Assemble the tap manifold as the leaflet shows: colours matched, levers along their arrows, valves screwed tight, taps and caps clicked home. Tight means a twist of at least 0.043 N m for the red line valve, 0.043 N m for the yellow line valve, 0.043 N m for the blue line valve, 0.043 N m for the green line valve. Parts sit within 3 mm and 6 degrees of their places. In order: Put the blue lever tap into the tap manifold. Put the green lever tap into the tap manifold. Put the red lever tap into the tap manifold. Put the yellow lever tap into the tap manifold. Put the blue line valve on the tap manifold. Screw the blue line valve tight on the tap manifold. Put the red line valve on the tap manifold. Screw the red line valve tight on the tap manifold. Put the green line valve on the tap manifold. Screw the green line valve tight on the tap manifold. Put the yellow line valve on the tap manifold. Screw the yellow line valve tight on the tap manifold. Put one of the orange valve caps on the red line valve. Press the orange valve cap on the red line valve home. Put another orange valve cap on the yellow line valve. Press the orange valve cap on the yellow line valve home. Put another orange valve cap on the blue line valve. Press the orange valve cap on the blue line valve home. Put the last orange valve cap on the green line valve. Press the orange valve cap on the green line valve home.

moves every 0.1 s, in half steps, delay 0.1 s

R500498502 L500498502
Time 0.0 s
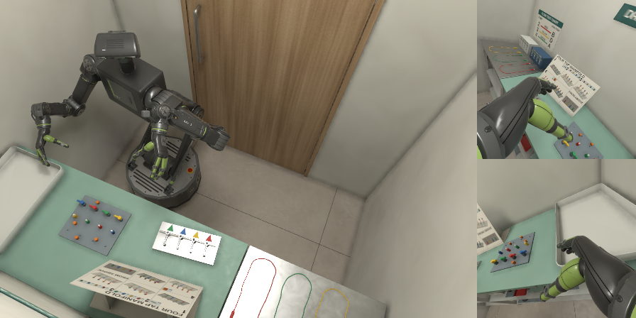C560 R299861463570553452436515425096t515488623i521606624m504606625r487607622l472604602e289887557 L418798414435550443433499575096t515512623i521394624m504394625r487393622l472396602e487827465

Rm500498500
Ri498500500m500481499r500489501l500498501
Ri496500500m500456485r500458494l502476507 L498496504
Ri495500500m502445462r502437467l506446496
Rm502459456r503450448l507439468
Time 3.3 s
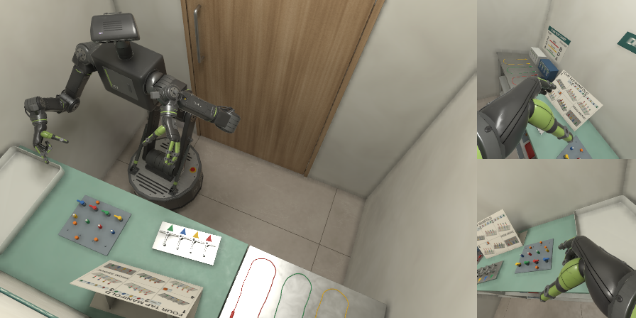C560 R314836450575553460445515418072t515488623i515605624m506544575r490540567l479539560e293863545 L437773415442550436426499567096t515512623i521394624m504394625r487393622l472396602e499802471

B501528569
B501530574
B500530577
B500530577
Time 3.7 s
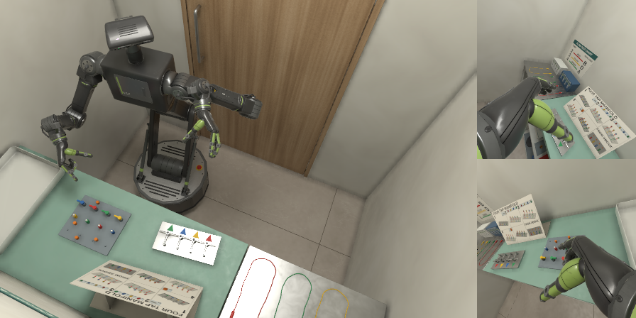C560 R348836430581553477464515408072t515488623i515605624m506544575r490540567l479539560e306863520 L476773422456550425413499550096t515512623i521394624m504394625r487393622l472396602e523802490

L498496506 B500530575
B500529572
B501526564
B501523558
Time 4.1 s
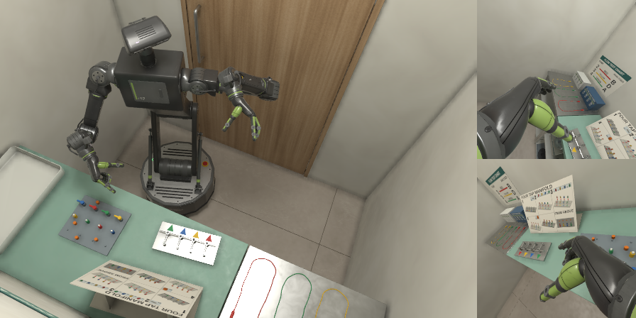C560 R387836419584553495485515402072t515488623i515605624m506544575r490540567l479539560e326863496 L514773439474550417404498529096t515512623i521394624m504394625r487393622l472396602e544802515

B501519547
B500515537
B500510524
B500505512
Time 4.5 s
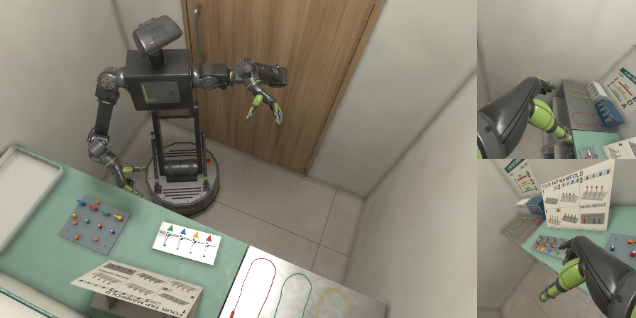C560 R411836416584553506498515401072t515488623i515605624m506544575r490540567l479539560e342863484 L534773452485550415401498517096t515512623i521394624m504394625r487393622l472396602e555801534

hold
B500500501
B501501503
B501502505
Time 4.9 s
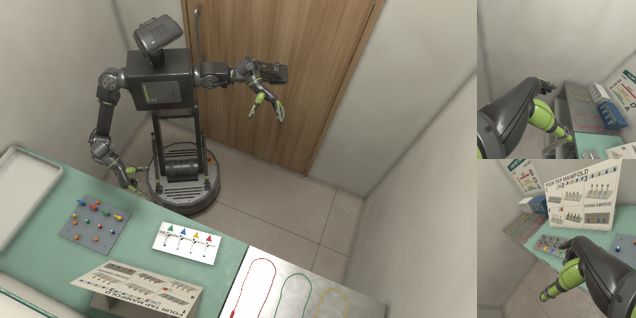C560 R412836416584553507499515401072t515488623i515605624m506544575r490540567l479539560e345863482 L535773454486550414401499515096t515512623i521394624m504394625r487393622l472396602e556801537

B500503506
B500503508
B500504509
B500504511
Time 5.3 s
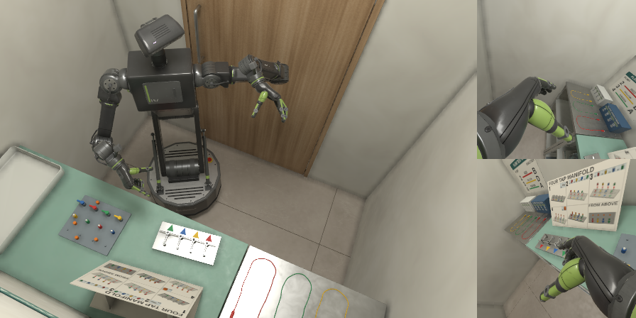C560 R416836415584553509501515401072t515488623i515605624m506544575r490540567l479539560e347863480 L538773456488550414401498513096t515512623i521394624m504394625r487393622l472396602e557802540

B500504512
B501505513
B501506513
B500506514
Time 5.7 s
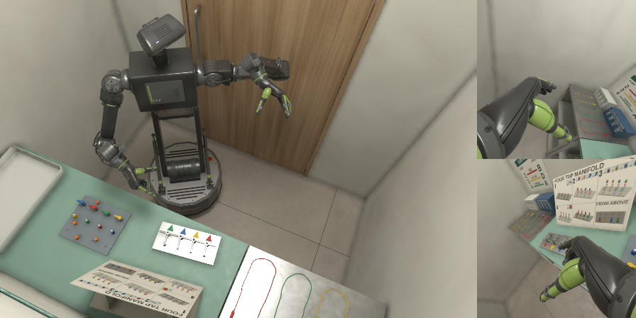C560 R423836415584553512505515401072t515488623i515605624m506544575r490540567l479539560e351863478 L543773461491550414400499509096t515512623i521394624m504394625r487393622l472396602e559802545

B500506516
B501507517
B501507517
B500507517
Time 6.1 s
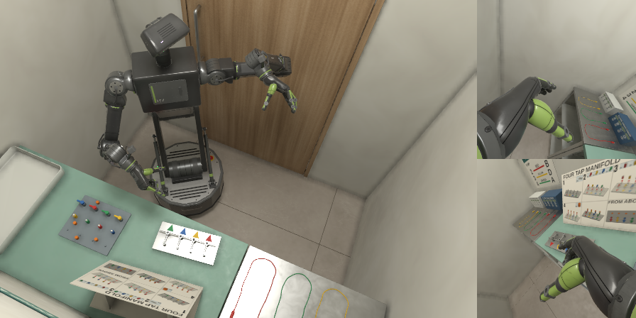C560 R432836416583553516510515402072t515488623i515605624m506544575r490540567l479539560e357863474 L550773467495550413400499505096t515512623i521394624m504394625r487393622l472396602e562802551

B500507518
B500507518
B501507518
B501507517
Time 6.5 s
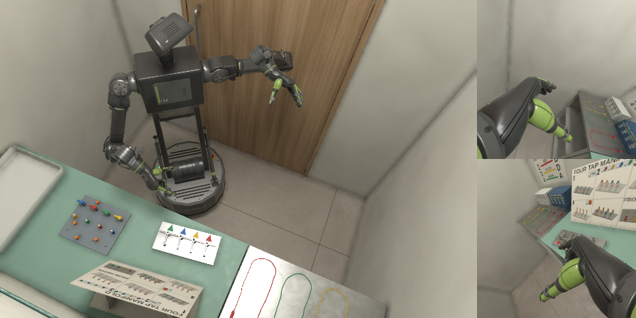C560 R441836416582553520514515402072t515488623i515605624m506544575r490540567l479539560e363863471 L556773473499550413400499500096t515512623i521394624m504394625r487393622l472396602e564802559

B500507517
B500507517
B501507517
B501506516
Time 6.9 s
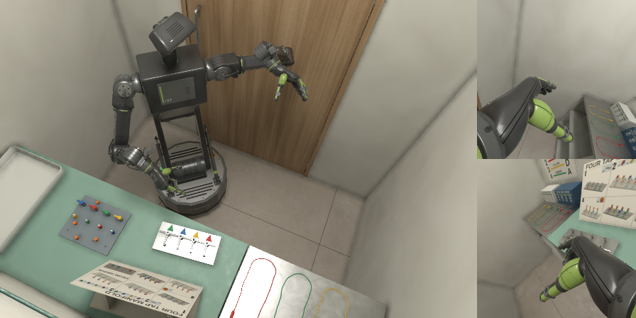C560 R451836418581553525520515403072t515488623i515605624m506544575r490540567l479539560e370863468 L563773481504550413400499494096t515512623i521394624m504394625r487393622l472396602e566802566

B500506515
R496498500 B500506514
B500505513
B500505512
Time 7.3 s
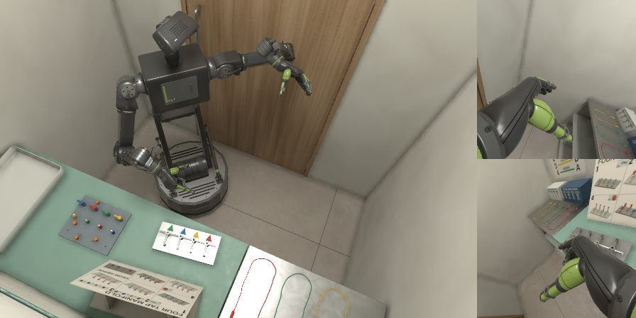C560 R459836419580553529524515404072t515488623i515605624m506544575r490540567l479539560e376863466 L568773487508550414401499490096t515512623i521394624m504394625r487393622l472396602e567802573

B500505511
B501504510
B501503509
B500502507
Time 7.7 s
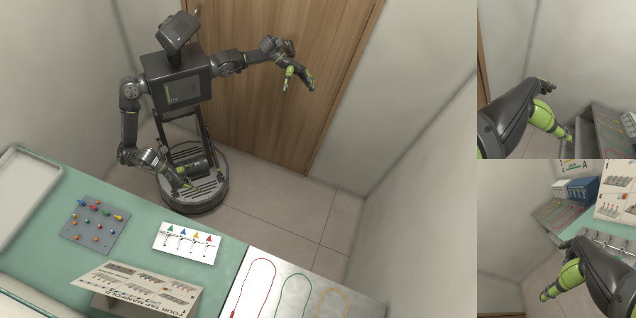C560 R464836420579553531527515405072t515488623i515605624m506544575r490540567l479539560e381862465 L571773492511550414401499487096t515512623i521394624m504394625r487393622l472396602e568802578

B500502505
B500502504
hold
hold
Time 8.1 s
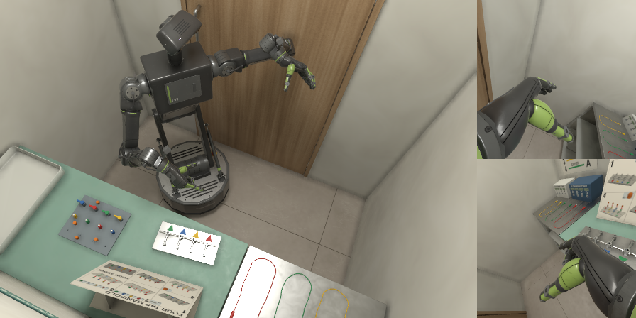C560 R467836421578553532529515405072t515488623i515605624m506544575r490540567l479539560e383862464 L573773494512550414401499485096t515512623i521394624m504394625r487393622l472396602e568802580

hold
hold
hold
hold
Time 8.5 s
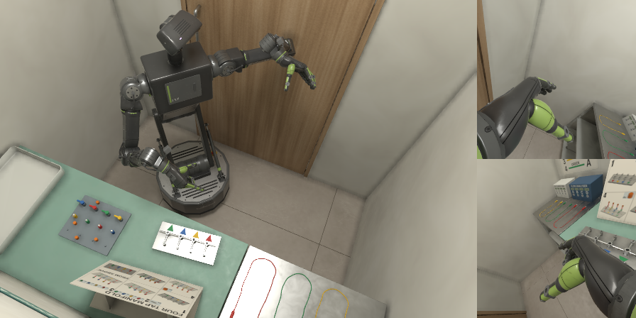C560 R467836421578553532529515405072t515488623i515605624m506544575r490540567l479539560e383862464 L573773494512550414401499485096t515512623i521394624m504394625r487393622l472396602e568802580

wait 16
L498498502
L500502500500498500500
L506510496500496502500
L514520492500496504500
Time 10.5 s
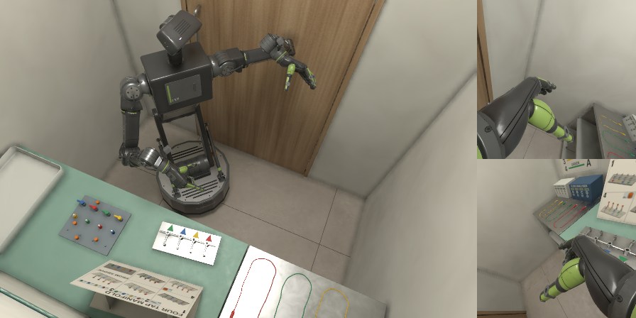C560 R467836421578553532529515405072t515488623i515605624m506544575r490540567l479539560e383862464 L573773494513550414401498484096t515512623i521394624m504394625r487393622l472396602e568802580

L520530489498494506500
L522538485498492506500e500530488
L525546481500490508500e502534486
L525554477500490508500e501536484
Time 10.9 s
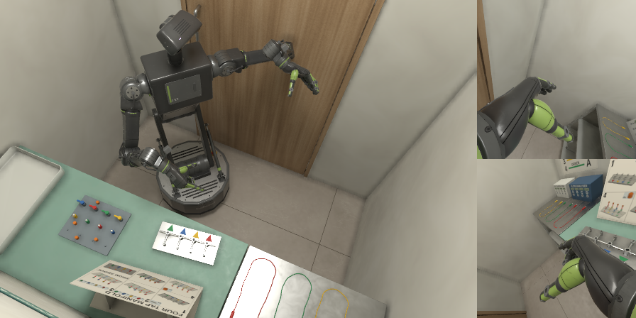C560 R468836421578553532529515405072t515488623i515605624m506544575r490540567l479539560e383862464 L578780492515550414402494480096t515512623i521394624m504394625r487393622l472396602e568807579

L521564473500492508500e499544484
L517572467500492506500e497546478
L511576462500494506500e495548476
L503580456500494506500e495550472
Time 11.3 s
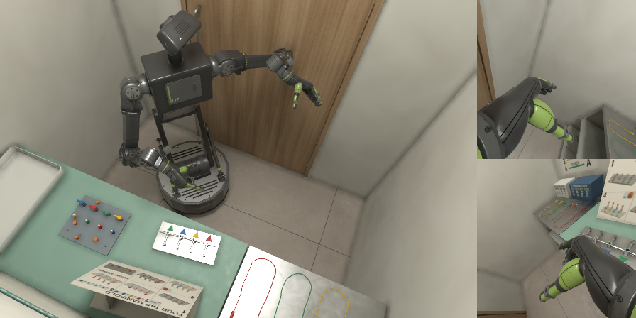C560 R467836421578553532529515405072t515488623i515605624m506544575r490540567l479539560e383863464 L584794485517551416404489474096t515512623i521394624m504394625r487393622l472396602e568816576

L494584452502496504500e493550466
L482582447502500502500e491550464
L472580443500504502500
L462574443500506500500
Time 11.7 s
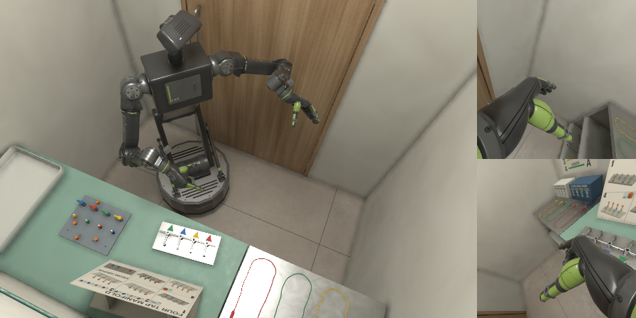C560 R468836421578553532529515405072t515488623i515605624m506544575r490540567l479539560e383862464 L584813475518552417405486471096t515512623i521394624m504394625r487393622l472396602e567827569

L452568442500506498500e489540458
L444560446500508498500e489536458
L440554448498510496500e487534460
L437546452498512496500e485530464
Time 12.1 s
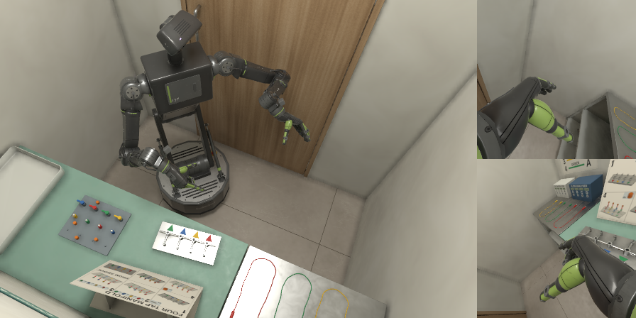C560 R467836421578553532529515405072t515488623i515605624m506544575r490540567l479539560e383863464 L575828462514552416404486476096t515512623i521394624m504394625r487393622l472396602e564835560

L437538456498512496500e487524466
L441530464496512496500e487520470
L445524470496512496500e489518474
L453518476498510496500e493512476
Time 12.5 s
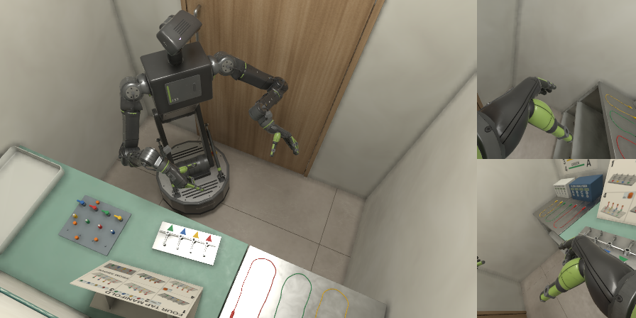C560 R467836421578553532529515405072t515488623i515605624m506544575r490540567l479539560e383862464 L562837452508551414402489484096t515512623i521394624m504394625r487393622l472396602e561841552

L465512483498506498500e495508482
L476506489498504498500e494506488
L488502496
L494500500500502500500
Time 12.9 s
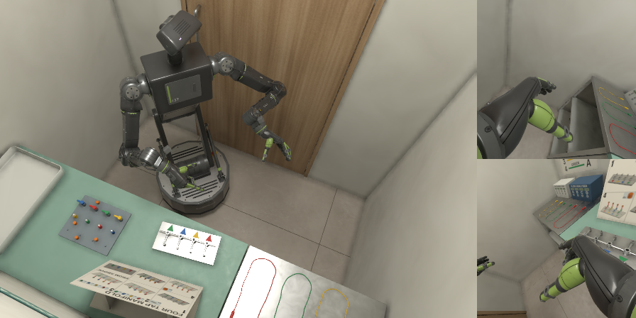C560 R467836421578553532529515405072t515488623i515605624m506544575r490540567l479539560e383862464 L554841447505549413401491489096t515512623i521394624m504394625r487393622l472396602e560843548

L498498502
hold
hold
hold
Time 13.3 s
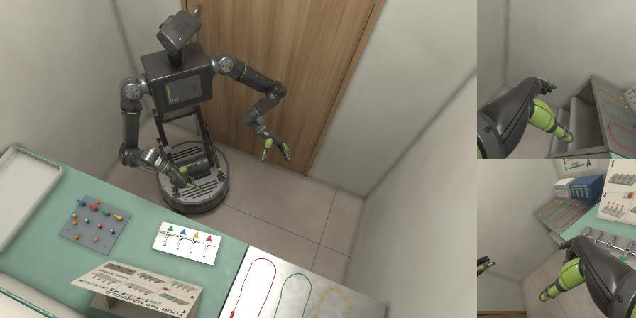C560 R467836421578553532529515405072t515488623i515605624m506544575r490540567l479539560e383862464 L554841447504549413401491490096t515512623i521394624m504394625r487393622l472396602e560843548

hold
L496494504
hold
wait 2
Le492512498
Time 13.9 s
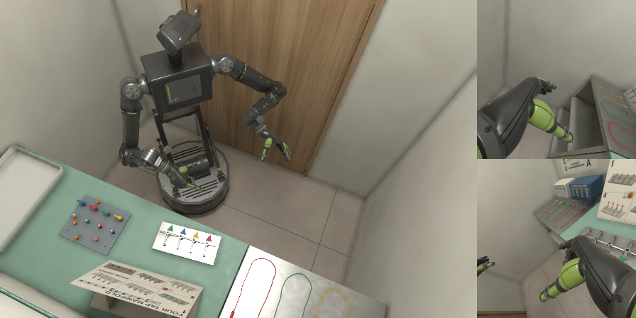C560 R467836421578553532529515405072t515488623i515605624m506544575r490540567l479539560e383862464 L553841447504549413401491490096t515512623i521394624m504394625r487393622l472396602e560843548

Le474536495
Le456558493
Le446564490
Le440562488
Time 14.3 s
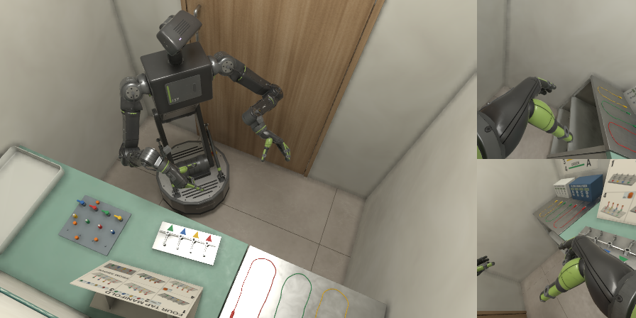C560 R467836421578553532529515405072t515488623i515605624m506544575r490540567l479539560e383863464 L553841447504549413401491491096t515512623i521394624m504394625r487393622l472396602e555850548

Le434560484
Le431556482
L500498502e425552478
Le421548475
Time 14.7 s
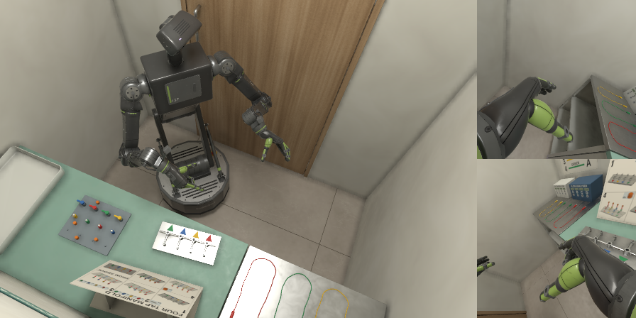C560 R467836421578553532529515405072t515488623i515605624m506544575r490540567l479539560e383863464 L553841447504549413401491491096t515512623i521394624m504394625r487393622l472396602e541863545

Le419542471
Le415536467
Le419526469
hold
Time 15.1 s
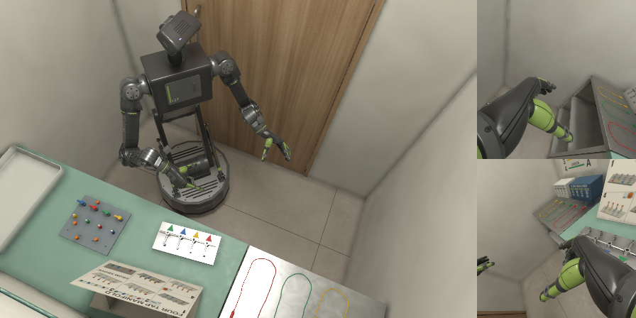C560 R467836421578553532529515405072t515488623i515605624m506544575r490540567l479539560e383863464 L553841447504550413401491491096t515512623i521394624m504394625r487393622l472396602e524872539

hold
hold
hold
R488494514t500508502i500493502
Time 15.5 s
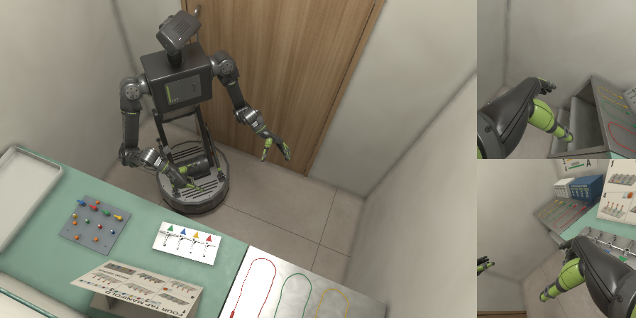C560 R467836421578553532529515405072t515488623i515605624m506544575r490540567l479539560e383862464 L553841447504549413401491491096t515512623i521394624m504394625r487393622l472396602e518873537

R473490527t500512501i500489501
R461488539t500511501i500488501
R453488547t500511500i500488500
R450492550t500511500i500488500
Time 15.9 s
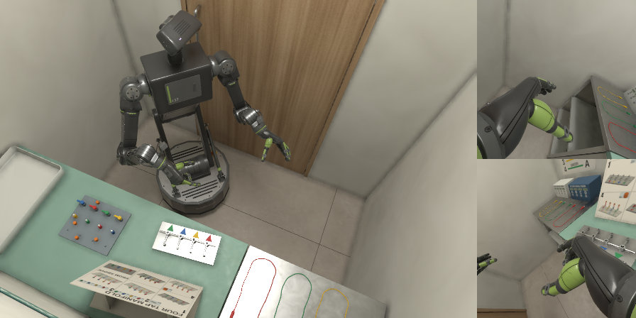C560 R462834426578553532528515405055t515499625i516594625m506544575r490540567l479539560e379863466 L553841447504549413401491491096t515512623i521394624m504394625r487393622l472396602e518873537

R455496547t500511500i500488500
R465506535t500511500i500488500
R477516523t500510500i500488500
R490512514t500510500i500494500
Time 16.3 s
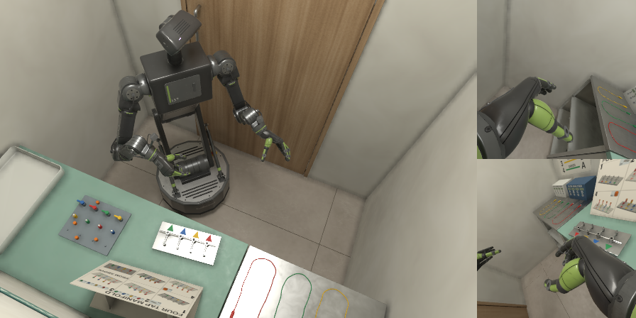C560 R454833434579553532528515405038t515510625i516581625m506544575r490540567l479539560e371865472 L553841447504549413401491491096t515512623i521394624m504394625r487393622l472396602e518873537

Rt500509500i500495500
Rt500502499i500494499m500500499r500500499
Rt501515496i502479495m500500497r500500497l500500498
Rt500505499i500495499m500500499r500500499l500499500
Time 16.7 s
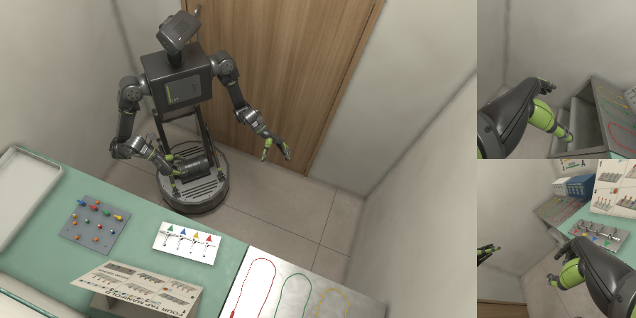C560 R452836436578553532529515405020t515522624i516571625m506544574r490540566l479539560e369866475 L553841447504549413401491491096t515512623i521394624m504394625r487393622l472396602e518873537

Rt501517496i501488496m500500498r500500498l500500498
Rt499494502i498511503m500500502r500500501l500500501
R498496504
hold
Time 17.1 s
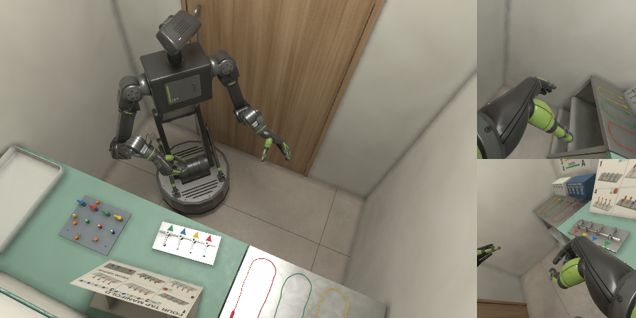C560 R452836436578553532529515405003t516534622i516559623m506544572r490540564l479539558e369866475 L553841447504549413401491491096t515512623i521394624m504394625r487393622l472396602e518873537

Rr500500501
hold
hold
B500502504
B501507517
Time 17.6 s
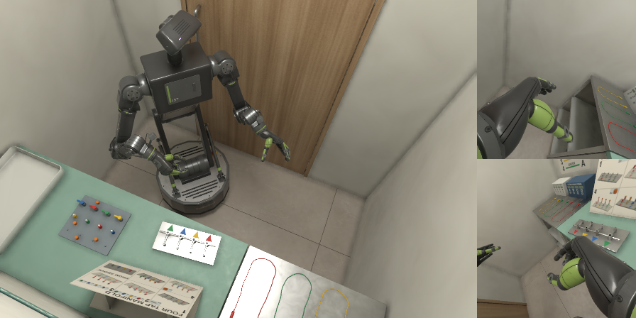C560 R451836436578553532529515405018t515524624i515569626m506544574r490540566l479539559e369866475 L553841447504549413401491491096t515512623i521394624m504394625r487393622l472396602e518873537

B501514534
B502520549
B502525560
B502527565
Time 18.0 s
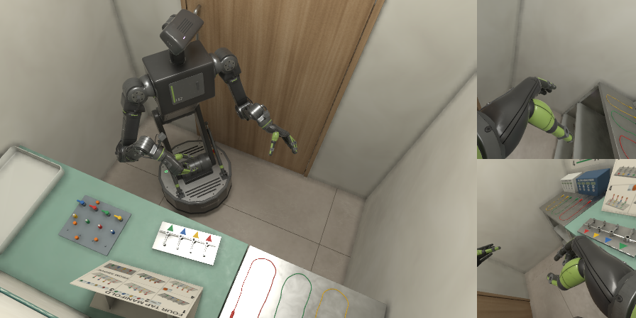C560 R465836439575553539537515408018t515524624i515569626m506544574r490540566l479539559e381866470 L566841459512549414402492481096t515512623i521394624m504394625r487393622l472396602e524873546

B501527565
B501525560
B501520549
B501514534
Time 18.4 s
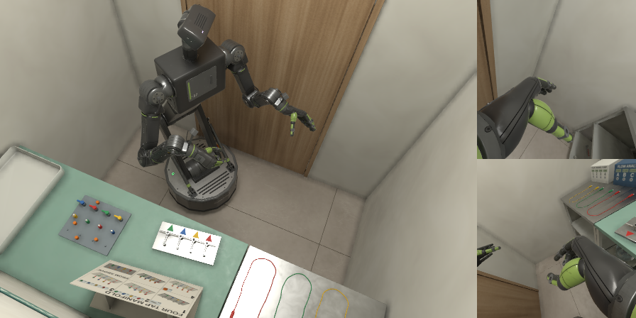C560 R496836451566553553554515417018t515524624i515569626m506544574r490540566l479539559e406866465 L591841490528549418407491463096t515512623i521394624m504394625r487393622l472396602e532873566

B501506516
L494496496
hold
hold
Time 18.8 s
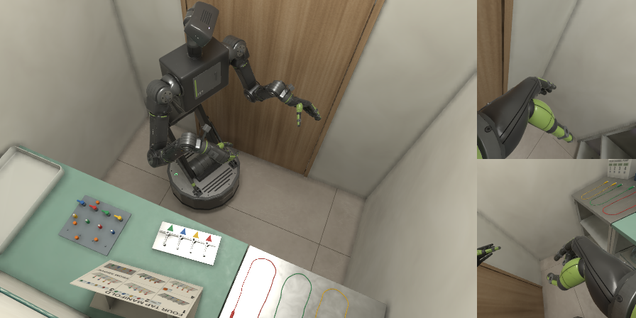C560 R505835456563553557559515421018t515524624i515569626m506544574r490540566l479539559e414866464 L597841501533549419410491458096t515512623i521394624m504394625r487393622l472396602e534873573

hold
hold
hold
hold
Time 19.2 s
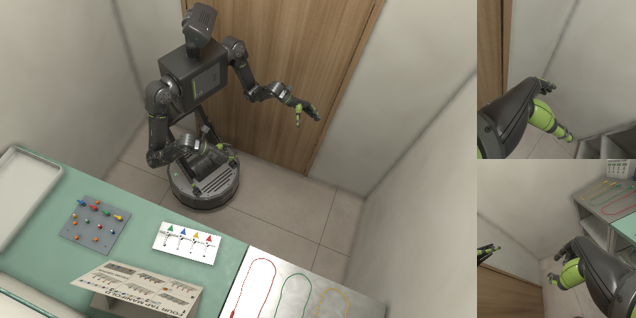C560 R504836455563553557559515421018t515524624i515569626m506544574r490540566l479539559e414866464 L597841500533549420410491458096t515512623i521394624m504394625r487393622l472396602e534873572

hold
R476502497500502500500
R452506492498506500500
R426508488496510500500
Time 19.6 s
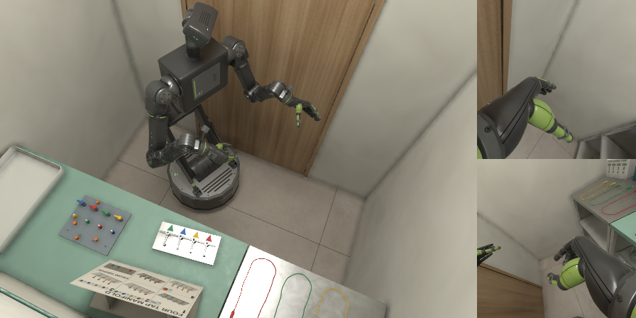C560 R503836455563553557558515420018t515524624i515569626m506544574r490540566l479539559e413866464 L597841500533549420410491458096t515512623i521394624m504394625r487393622l472396602e534873572

R408512485496512502500
R398514483498514502500
R399514481498514502500e430504568
R401516481496512502500e442504572
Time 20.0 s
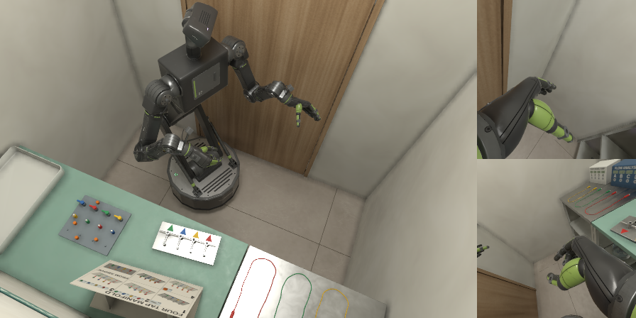C560 R485838451568555549551514415018t515524624i515569626m506544574r490540566l479539559e396867473 L597841500533549420410491458096t515512623i521394624m504394625r487393622l472396602e534873573

R400516483496512502500e450504574
R398516483498514502500e458502575
R397516481498514502500e468498571
R397516481498512502500e476498565
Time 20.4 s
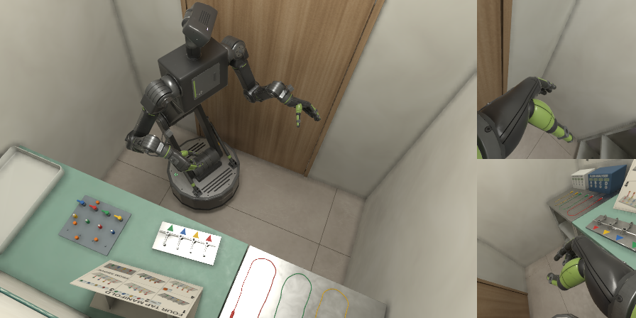C560 R463842446572556540541512410018t515524624i515569626m506544574r490540566l479539559e385867489 L597841500533549420410491458096t515512623i521394624m504394625r487393622l472396602e534873572

R399516481498512502500
R401516481498514502500
R401516481496514502500
R399516481496514502500
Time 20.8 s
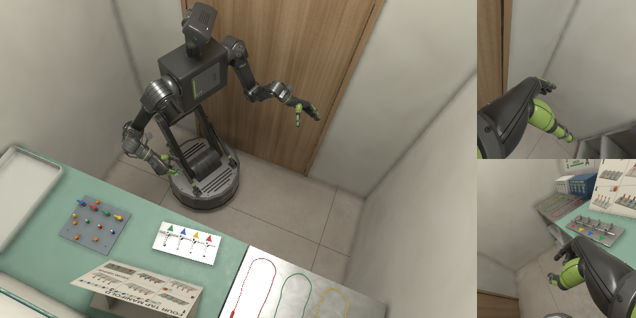C560 R441845441575558532532510406018t515524624i515569626m506544574r490540566l479539559e380867502 L597841500533549420410491458096t515512623i521394624m504394625r487393622l472396602e534873572

R399516481498512502500
R399516481498512502500
R399516479498514504500
R401516479498514504500e488492506
